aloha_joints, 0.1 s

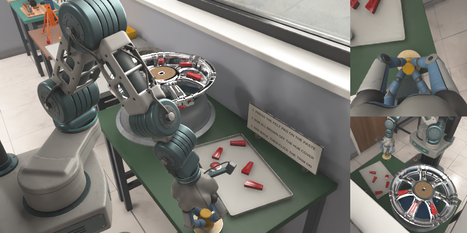R joints -54 119 29 124 -13 19 90, 374 -154 61, 25 -2 -97, -84 -51 -20, 24, tips 0 -21 156, 21 0 156, 0 22 157, -21 0 156. Torso joints 447. Base. Camera 109 -616 747, 33 75 -58, 89 -44 -7
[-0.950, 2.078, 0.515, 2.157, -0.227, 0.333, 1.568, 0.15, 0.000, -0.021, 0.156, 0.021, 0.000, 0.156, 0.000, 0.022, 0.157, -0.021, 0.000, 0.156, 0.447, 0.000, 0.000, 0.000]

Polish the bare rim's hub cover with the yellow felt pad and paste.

[-0.950, 2.077, 0.523, 2.159, -0.224, 0.320, 1.571, 0.06, 0.000, 0.003, 0.141, -0.017, 0.000, 0.130, 0.000, -0.017, 0.128, 0.017, 0.000, 0.129, 0.446, 0.000, 0.000, 0.000]
